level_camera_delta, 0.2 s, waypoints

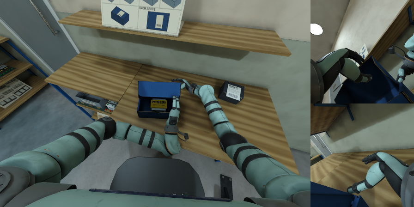R 116 506 486, -93 38 5, 5 0 100, 81, tips 14 -11 102, 18 88 105, 3 90 105. L 92 423 290, 9 20 98, -2 98 -20, 44, tips 12 -12 105, 18 -70 105, 4 -69 105. Base. Head 3 49. Camera 1364, -1 83 56, 100 1 0

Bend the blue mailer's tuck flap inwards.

R500500500500500500500t502499499i500502500m500500500 L498483477482504502519t500508500i500487499m500488499 B500500500
